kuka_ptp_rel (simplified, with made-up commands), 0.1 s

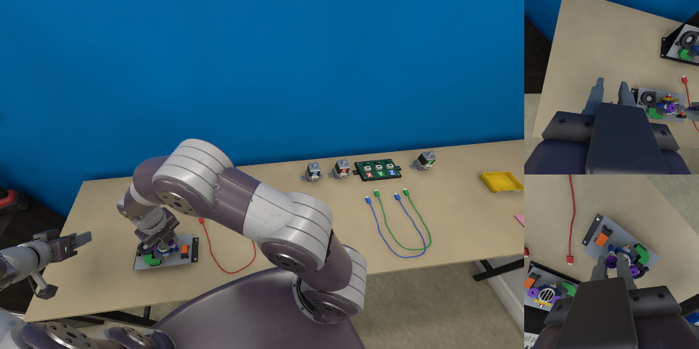R joints -48 34 23 84 1 39 -164, 354 138 102, -1 0 -100, -52 86 1, 21. L joints 42 0 57 93 77 34 -124, 430 361 152, 60 -19 -78, -26 -97 4, 29. Torso joints 781. Base. Camera 11 -25 769, 57 -22 -79, -37 -93 0

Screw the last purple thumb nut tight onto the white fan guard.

R: PTP_REL {A1 -0.03, A2 0.18, A3 0.06, A4 -0.07, A5 0.00, A6 -0.17, A7 0.03}
R: GRIP(0.0)
